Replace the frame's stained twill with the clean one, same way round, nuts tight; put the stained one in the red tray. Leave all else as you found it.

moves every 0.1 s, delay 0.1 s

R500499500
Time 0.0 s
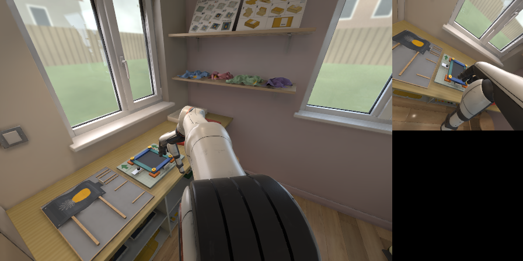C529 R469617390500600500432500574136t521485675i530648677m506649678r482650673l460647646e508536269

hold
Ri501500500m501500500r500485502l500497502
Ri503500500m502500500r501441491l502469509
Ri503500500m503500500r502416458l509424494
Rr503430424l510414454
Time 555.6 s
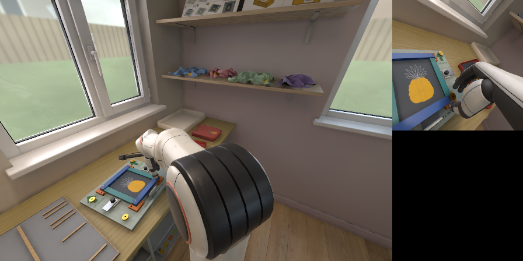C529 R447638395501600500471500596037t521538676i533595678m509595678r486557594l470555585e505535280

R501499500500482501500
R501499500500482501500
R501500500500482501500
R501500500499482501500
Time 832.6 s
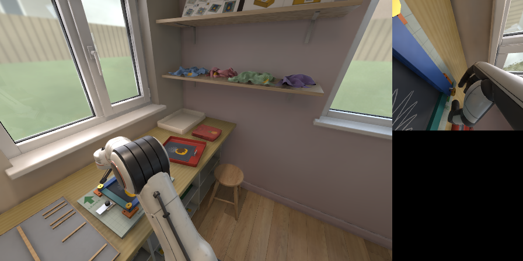C529 R409649429546575548427500569027t523533654i523600657m509562605r486557594l470555585e473551312

R501491500490491509500
R501492500492492508500
R502492500492494507500
R502493500492494506500
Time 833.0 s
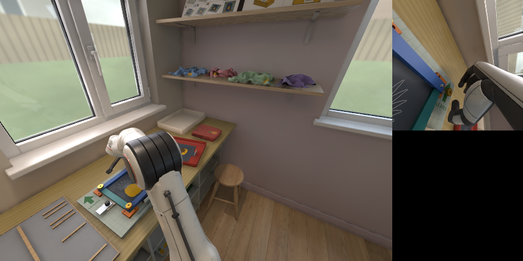C529 R409647428531586542419500559027t523533654i523600657m509562605r486557594l470555585e479548312

R501493500492494506500
R501493500492494505500
R502493500492494505500
R502493500490493506500
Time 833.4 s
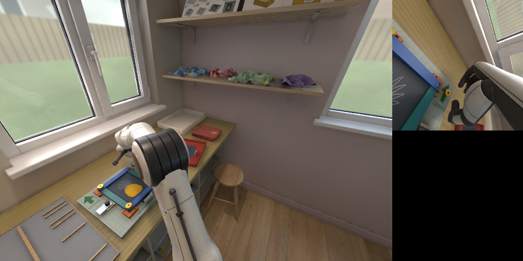C529 R408644428522591535415500553027t523533654i523600657m509562605r486557594l470555585e481548314

R502492500488491507500
R500490500486490507500
R500490499485489507500
R500490499484489507500
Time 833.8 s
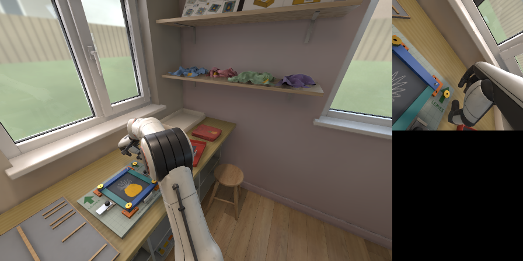C529 R408641427508598519408500539027t523533654i523600657m509562605r486557594l470555585e483552321

R501490500484489506500
R501492500488492504500
R501497499494497502500
hold
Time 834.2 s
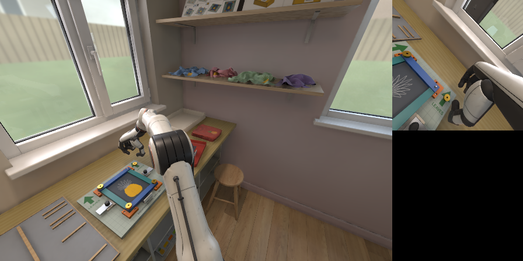C529 R407637426500600502403499526027t523533654i523600657m509562605r486557594l470555585e483558329

hold
hold
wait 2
R500499498
hold
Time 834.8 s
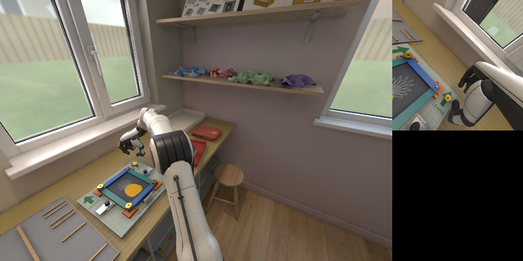C529 R407637426500600501404500526027t523533654i523600657m509562605r486557594l470555585e483558329

R500499499
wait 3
Rt501497506i500506508m499500508
Rt500483518i502522519m498505532
Rt500468522i506538520m498537561
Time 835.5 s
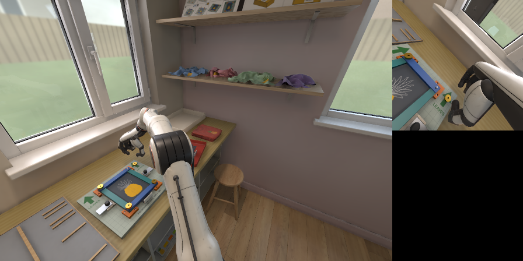C529 R407637426500600501404500526028t523533656i523601659m509562607r486557594l470555585e483558330

Rt498459514i506538510m501571562
Rt499470504i504523501m502579537
Rt499485498i505510498m502546509
Rt499494498m501522499
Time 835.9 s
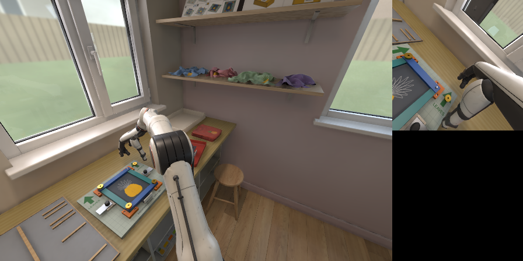C529 R407637426500600501404500526133t522488676i529647677m509637679r486557594l470555585e483558330

hold
hold
Rt500507502i501500500m500498500
R500500499t500513502i501495500m500491500
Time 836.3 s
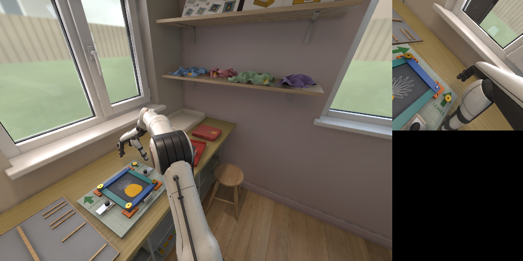C529 R407637426500600501404500526136t521485675i533645678m509649678r486557594l470555585e483558330

Rt500516501i501491500m500488500
Rt500512500m500488500
R501500499t500509500m500488500
Rt500511500i500495499m500488500
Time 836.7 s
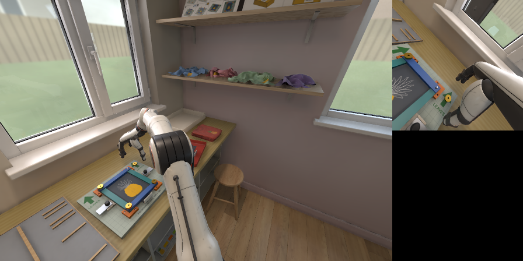C529 R407638426500600501404500526112t522502677i534635679m509635678r486557594l470555585e483558330

R500501499t500512500i500491499m500488500
R500501500t500510500i500490500m500488500
R500501499t500509500i500490500m500488500
R501501499t500509500i500488500m500488500
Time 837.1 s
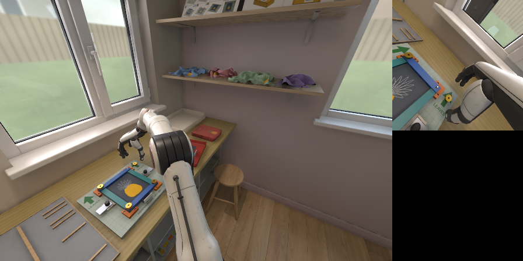C529 R407639426500600500403500526089t522514677i534626678m509621678r486557594l470555585e483558330

R501501499t500509500i500489500m500488500
R500501499t500508500i500489500m500488500
R500501499t500509500i500488500m500488500
R500502499t500509500i500488500m500488500
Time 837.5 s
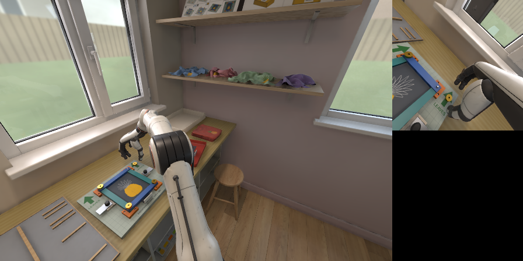C529 R407639426500600501404500526063t522525677i534612678m509606678r486557594l470555585e483558330

R501502499t500510500i500487500m500495500
R500502499t500510500i500488500m500495500
R500502499t500502499i500498499m500497499r500500499l501500499
R500502498t500501500i500498500m500498500r500501500l501500500
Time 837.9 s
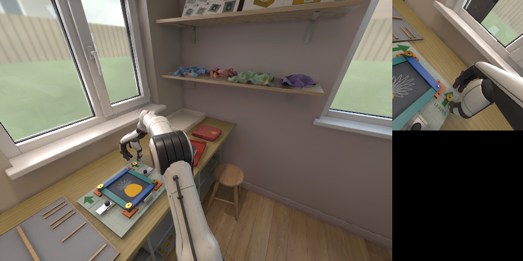C529 R407641426500600501404500526036t522538677i534595678m509595678r486557594l470555585e483558330

R501502498i500499500r500501500
R501502499t500505500i500495500m500499500r500500499l500501499
R501502500t500502500i500498500m500499500r500499500l500501500
R500502499t500503500i500499500m500498500
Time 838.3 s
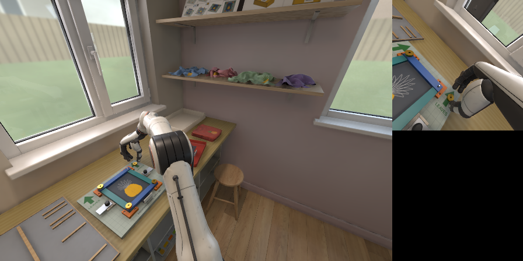C529 R407642426500600500404500526034t522538677i534593678m509593678r486557594l470555584e483558330

R500502499m500500501r500500501l500500501
R500501499m500501500
R501501499m500501500
R501502499
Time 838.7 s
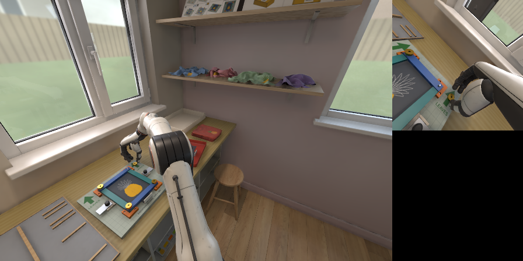C529 R407643426500600501404500526031t522541677i534592678m509593678r486557594l470556585e483558330

R500502499
R500502499
R500501499
R500501499
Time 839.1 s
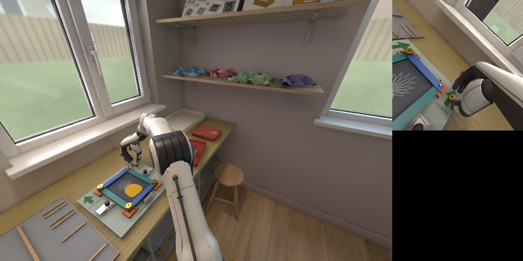C529 R407645425500600501404500526031t522541677i534592678m509593678r486557594l470556585e483559330

R500501499
R501501499
R501501499
hold
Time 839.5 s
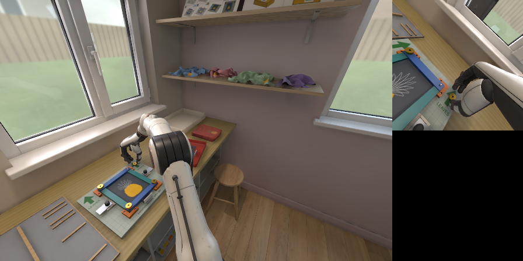C529 R406645425500600500403500526031t522541677i534592678m509593678r486557594l470556585e483559330

R500500499
hold
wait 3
R501501499
R501503499
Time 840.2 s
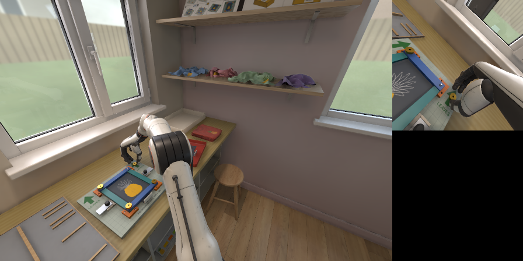C529 R406646425500600501404500526031t522541677i534592678m509593678r486557594l470556585e482559330

R501504500
R501504500
R501505499
R500505499
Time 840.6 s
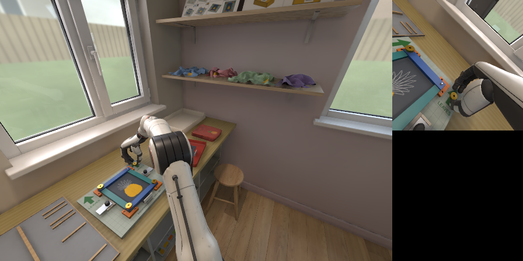C529 R407648425500600501403500526031t522541677i534592678m509593678r486557594l470556585e482559331

R500505499
R500504499
R501499499
Rt499499500
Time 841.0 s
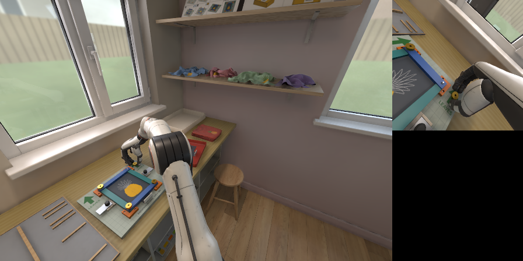C529 R406650425500600501403500526031t522541677i534592678m509593678r486557594l470556585e482559331

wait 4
Rt500502500i500498500m500498500
R500500499t500506500i500495500m500495500
Ri500495500m500495500
Rt500506500i500495500m500495500
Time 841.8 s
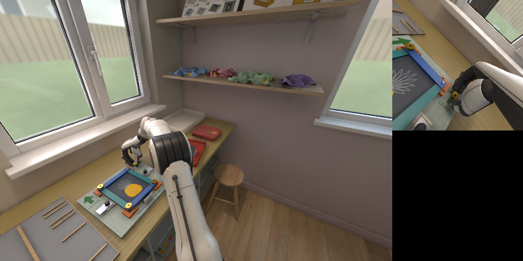C529 R406650425500600501404500526023t521544677i534588678m509589678r486557594l470556585e482559331

Rt500503499i500498499m500499499r500500499
R500499500500499500500t501507498i499497499m500497499r500500497l501500498
R500493500500498500500t501511497i499495499m500495498r500500496l501500496
R501486500500497500500t501512497i499494499m500494498r500500496
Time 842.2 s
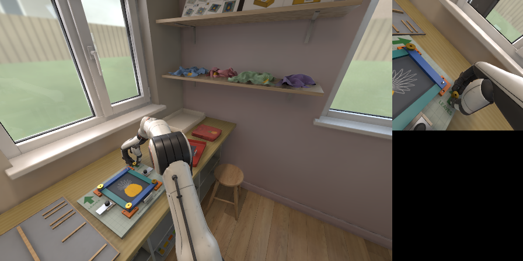C529 R406650425500600500403500525018t521547676i534586678m509587677r486557592l470556584e482560331

R501481499500492500500t501510497r500500496l501501496
R501482499500488500500i499494498r500500496l501501496
R500483499500486500500r500500496
R500484498499485500500r500501496l500501497
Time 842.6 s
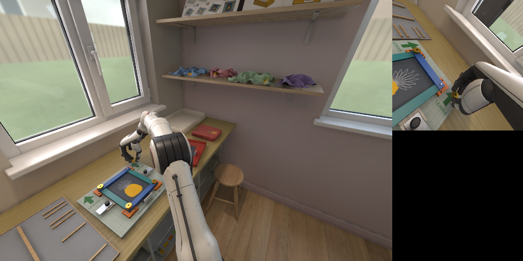C529 R407642425500600501401500512017t521548676i534586678m509586677r486557587l470557578e482561333

R498489495499485500500r499501496l500501497
R496494491499486500500
R495497487499486500500r499501497l500501497
R495498486499485500500
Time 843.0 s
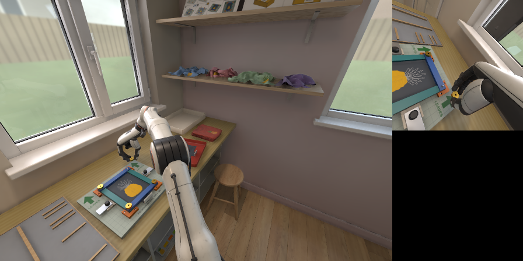C529 R405638423500600501401500490017t521548676i534585678m509586677r486557583l470558575e480566337

R494498486499485500500
R494500486499486500500r500502498l500501498
R494500486500486500500
R494499486500486500500
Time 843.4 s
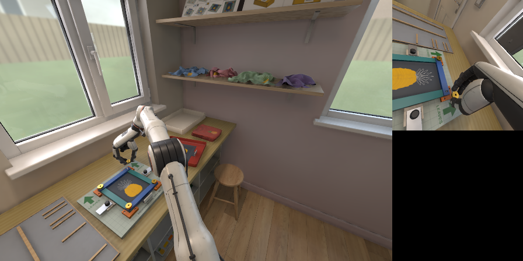C529 R402638416500600501406500465017t521548676i534585678m509586677r486559580l469560572e477570339

R495499487499488500500r499502499
R496499490499491500500
R498500494499494499500
R500499498
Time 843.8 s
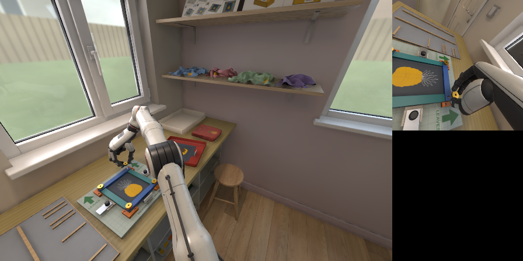C529 R400638412499600500412500453017t521548676i534585678m509586677r485561579l469560572e475573340

hold
hold
hold
R502501498
R504502498
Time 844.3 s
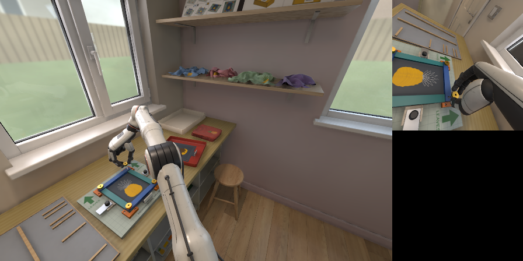C529 R400638412500600500412500452017t521548676i534585678m509586677r485561579l469560572e474574341

R504503498
R504503497
R504502497
R504501498
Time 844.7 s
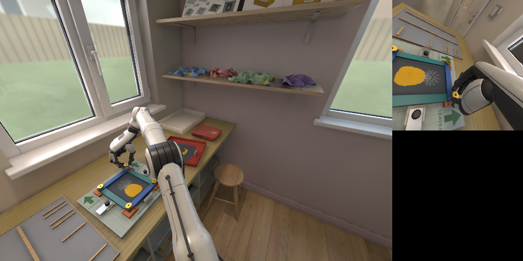C529 R402640411500600500412500452017t521548676i534585678m509586677r485561579l469560572e475572340

R502503499
R501504499
R501504499
R501504499
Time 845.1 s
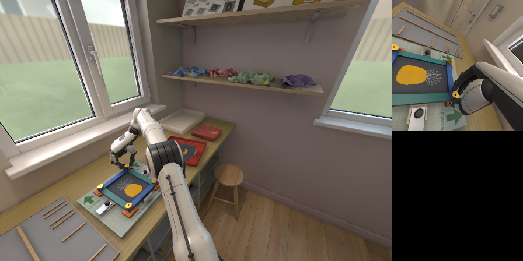C529 R403642411500600500412500452017t521548676i534585678m509586677r485561579l469560572e476572340

hold
R501497499t500509498m499494498
hold
hold
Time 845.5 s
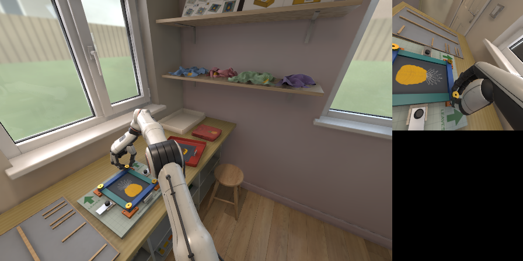C529 R403642411500600500412500452017t521548676i534585678m509586677r485561579l469560572e476572340

hold
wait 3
R501499498500503501500
R501499498500516501500
R501498498500529500500
